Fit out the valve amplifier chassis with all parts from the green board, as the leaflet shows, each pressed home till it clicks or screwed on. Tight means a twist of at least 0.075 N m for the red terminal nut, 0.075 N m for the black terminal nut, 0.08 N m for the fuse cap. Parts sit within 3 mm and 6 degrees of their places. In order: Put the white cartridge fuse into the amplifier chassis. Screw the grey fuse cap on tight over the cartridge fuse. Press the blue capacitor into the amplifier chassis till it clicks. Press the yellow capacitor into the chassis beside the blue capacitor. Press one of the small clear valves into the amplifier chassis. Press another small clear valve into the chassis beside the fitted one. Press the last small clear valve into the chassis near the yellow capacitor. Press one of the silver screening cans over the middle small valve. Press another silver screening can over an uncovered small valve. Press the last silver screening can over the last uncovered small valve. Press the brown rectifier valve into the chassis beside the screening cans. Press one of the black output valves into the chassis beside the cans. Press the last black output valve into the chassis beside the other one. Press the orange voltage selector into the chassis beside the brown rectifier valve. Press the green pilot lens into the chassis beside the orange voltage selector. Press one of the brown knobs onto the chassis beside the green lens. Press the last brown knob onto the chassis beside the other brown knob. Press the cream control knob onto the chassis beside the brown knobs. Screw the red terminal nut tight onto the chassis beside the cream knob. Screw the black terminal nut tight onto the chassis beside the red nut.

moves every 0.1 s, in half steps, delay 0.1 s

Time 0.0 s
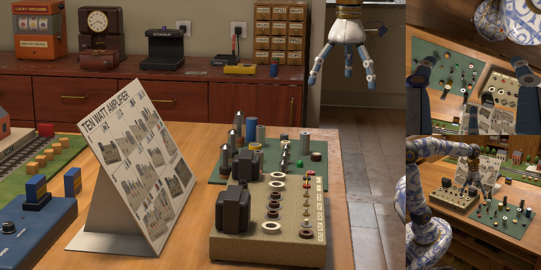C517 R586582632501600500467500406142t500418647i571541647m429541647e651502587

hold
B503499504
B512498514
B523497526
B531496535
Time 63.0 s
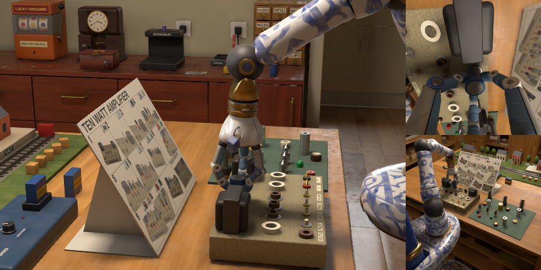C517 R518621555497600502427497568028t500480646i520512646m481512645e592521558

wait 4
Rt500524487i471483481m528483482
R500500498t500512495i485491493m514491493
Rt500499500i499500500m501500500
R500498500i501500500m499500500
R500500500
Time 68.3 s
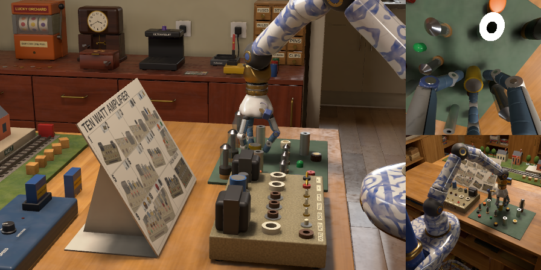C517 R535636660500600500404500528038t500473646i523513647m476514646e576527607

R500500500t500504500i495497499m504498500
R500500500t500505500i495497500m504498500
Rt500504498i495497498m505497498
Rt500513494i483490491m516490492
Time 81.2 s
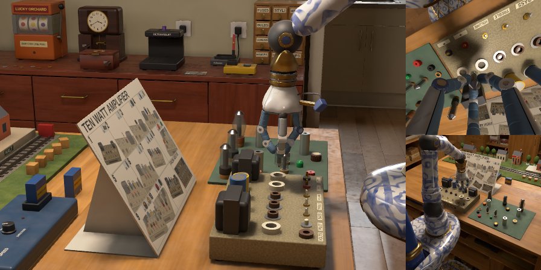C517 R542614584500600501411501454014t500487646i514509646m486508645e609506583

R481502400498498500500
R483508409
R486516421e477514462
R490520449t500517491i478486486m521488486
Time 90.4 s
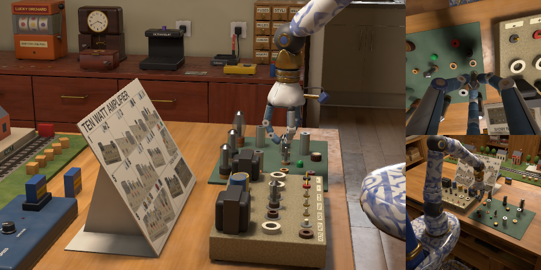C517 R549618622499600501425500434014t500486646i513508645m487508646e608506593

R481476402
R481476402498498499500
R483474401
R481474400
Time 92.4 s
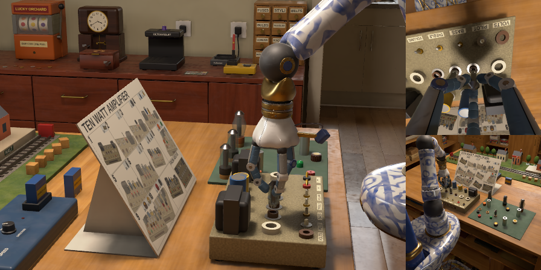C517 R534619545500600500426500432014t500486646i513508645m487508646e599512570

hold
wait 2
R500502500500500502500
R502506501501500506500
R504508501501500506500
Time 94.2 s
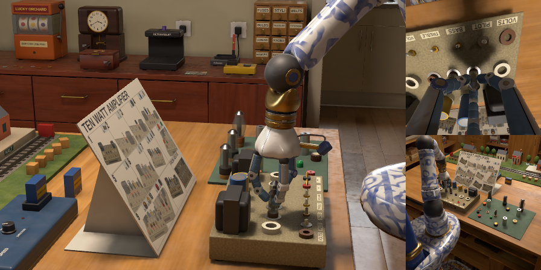C517 R535624545496600500426497432014t500487645i513508645m487508645e598513569

hold
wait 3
R500500502t500510495i486492492m514492492
Rt500501500i498499500m502499500
Rt500501500i499500500m501500500
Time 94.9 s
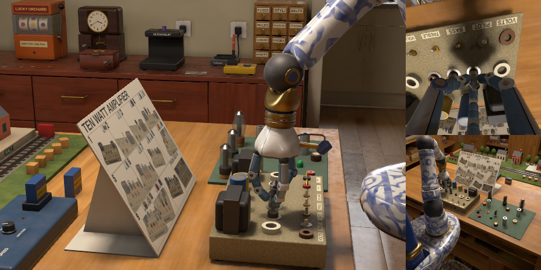C517 R535624545497600501426498432014t500486645i513508645m486508646e598513569

R500500500t500501500
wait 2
R500500500t500499499i500500499m500500499
R500498500t500497499i502501499m498501499
Rt500496499i503501499m497501499
R500492502t500498499
R502470508t500498500i501500500
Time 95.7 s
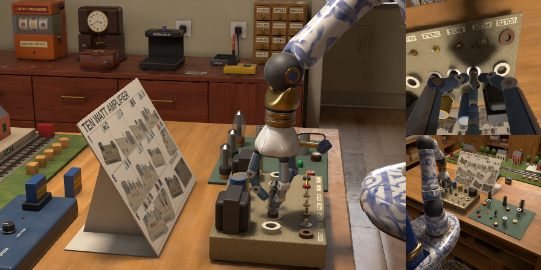C517 R535623545497600501426498432023t500481645i517510645m483510646e599512569

R505452519500498500500t500497501i502501501m498501501
R509450549500496500500t500496501i503501501m498501501
R514464579500492500500t500497501
R516482597501490498500t500498501i502501501
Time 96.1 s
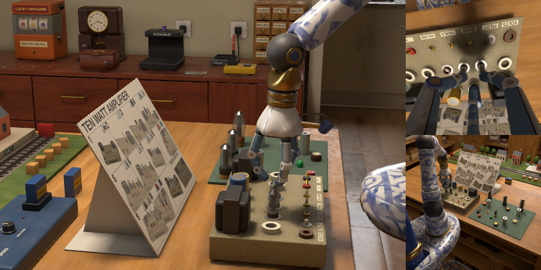C517 R537613555496600500429497430029t500478646i519511646m481511646e606508576

R517500601501490498500
R518508603501490498500
R518510605502492500500
R518510605502492500500
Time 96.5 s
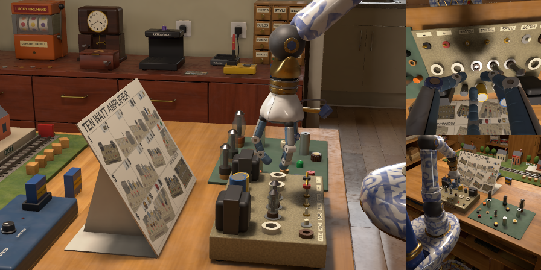C517 R540614575497600500433498425030t500477647i520512647m481511646e609506582

R518510603501490498500
R518510603501490498500
R518508605502492500500
R518508605502492500500
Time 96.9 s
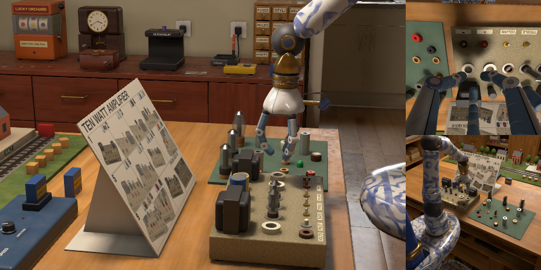C517 R545616600498600500439499421030t500477647i520512647m481511646e611505589

R518510605502490500500
R518510603501490498500
R518508605501492498500
R516508603502492500500
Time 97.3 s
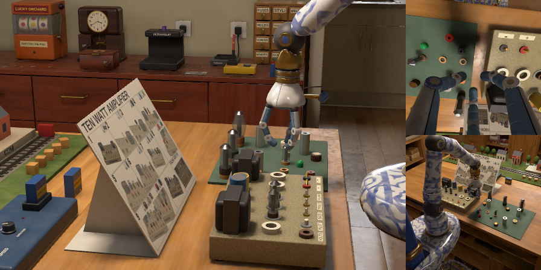C517 R549618623499600499445499416030t500477647i520512647m481511646e608506594

R518510605502490500500
R518510605502490500500
R517512601502492500500e466516530
R516518595502492500500
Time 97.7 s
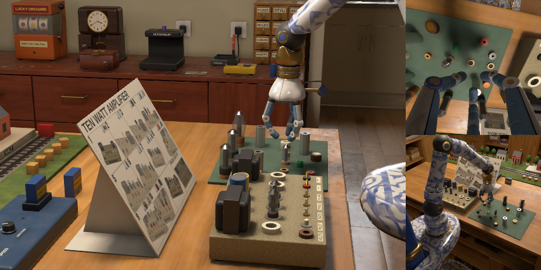C517 R553621645499600499451499413030t500477647i520512647m481511646e602509601

R515522581502492500500
R510524553
R504522526502498500500
R502516508
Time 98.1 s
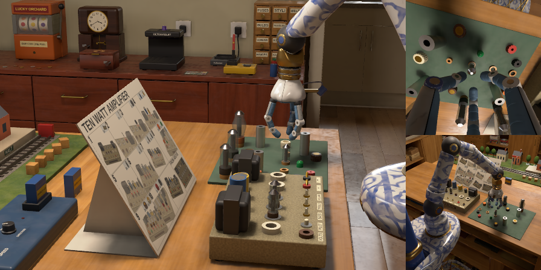C517 R556626657500600499454499411030t500477647i520512647m480511646e596513608

hold
hold
R500500500
hold
hold
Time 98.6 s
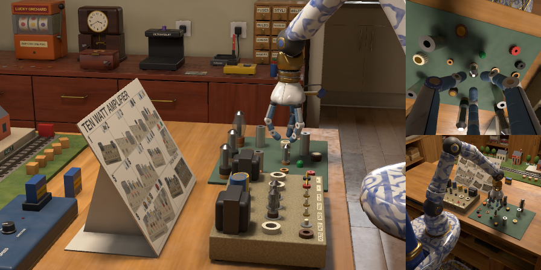C517 R556627658500600500455500411030t500477647i520512647m480511646e596513608

hold
R500516500
R502530500
R502536500
R500530498
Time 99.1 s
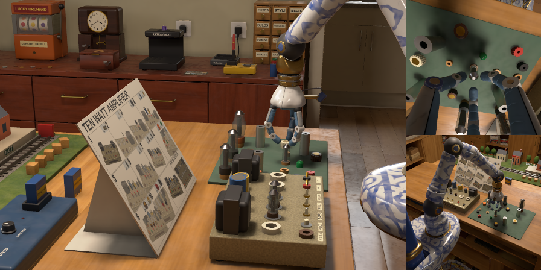C517 R556630658500600500455500411030t500477647i520512647m480511646e594514609

R500524498
R500516500t500503500i497498500m502499500
R500510502t500505500i496497500m504498500
Rt500505500i495497500
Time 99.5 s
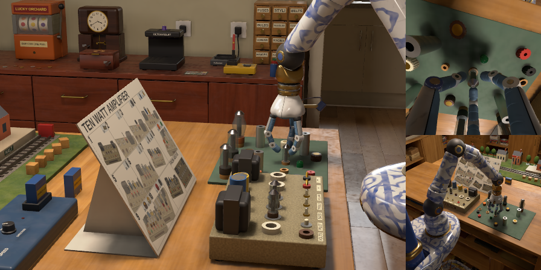C517 R556636658500600500455500411028t500478647i519511647m481511646e591516611

R500502500t500505500i495497500m504498500
Rt500505500i495497500m504498500
Rt500505500i495497500m504498500
Rt500501499i498499499m501499499
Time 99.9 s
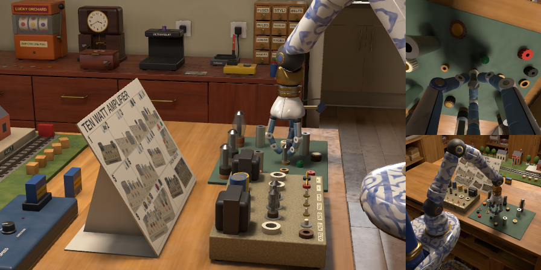C517 R556636658500600500455500411018t500483647i515509647m485509647e591516611

Rt500509495i488493493m511493494
Rt500517491i479488486m520488487
Rt500521488i474485481m526485482
hold
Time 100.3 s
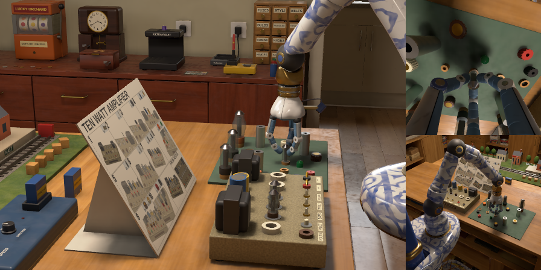C517 R556636658500600500455500411015t500485646i513508647m486508646e591516611

R500498500t500515493i481488488m518490489
R500488500t500514493i482489488
R501474498
R501456496
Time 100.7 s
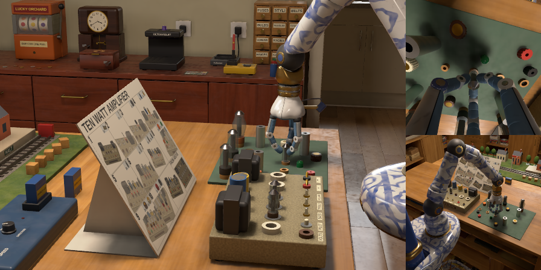C517 R556635658500600500454500411015t500485646i513508646m487508646e593515610

R498442490
R492436465t500515492i480488487m519490488
R488436437t500517490i478487485m521488486
R485454415t500519489i476485483m524487484
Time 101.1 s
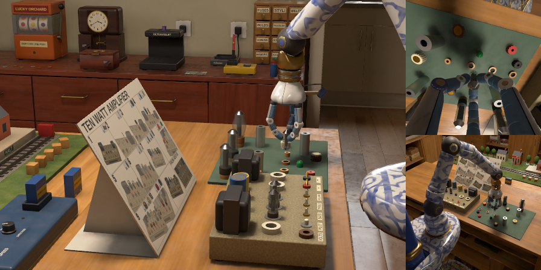C517 R555622652500600500455500411014t500485646i513508646m487508646e601509603

R482478404t500520489i475485482m525486483
R479492398
R480494394498498500500
R480494396
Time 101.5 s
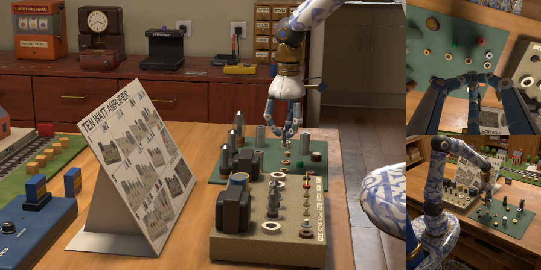C517 R551617631500600501455501411014t500486646i513508646m487508646e608506596

R480494396
R480496396
R480494396498498499500
R480494396
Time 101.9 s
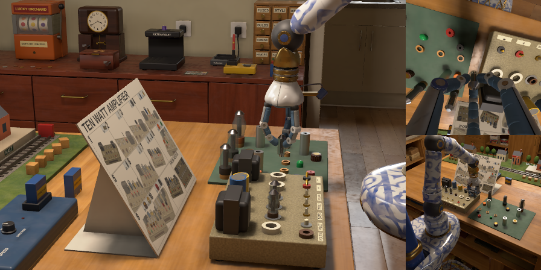C517 R546616609500600501455501411014t500486646i513508646m487508646e610505590

R480494396
R480496396
R480496398
R480502404e482508467
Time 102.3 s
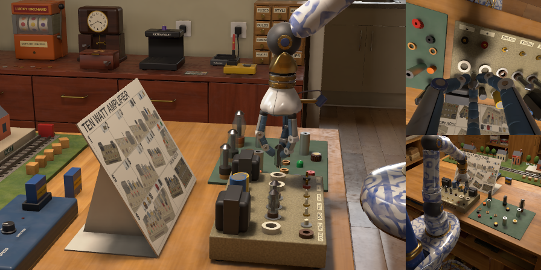C517 R541615586500600501456501410014t500486646i513508646m487508646e608506585

R483512416498498500500
R489518443t500517491i477486485m522488486
R496520474t500514492i481488487m519490488
R498512492t500513493i482488488m518491489
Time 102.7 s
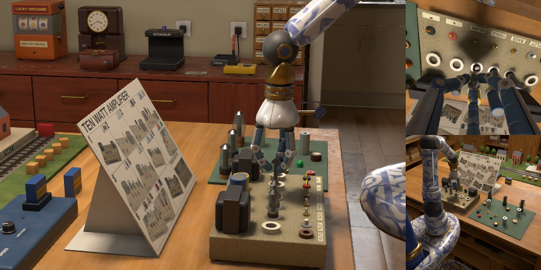C517 R538617571501600501457501410014t500485646i513508646m487508646e604508581

R500506498
Rt500514493
R500500500
hold
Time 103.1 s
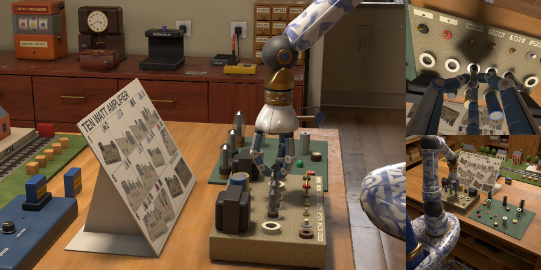C517 R538619570500600500457500410014t500485646i514507646m487508646e603508580

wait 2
R502502500499500502500
R504506499499500504500
R504508501499500504500
R502510501
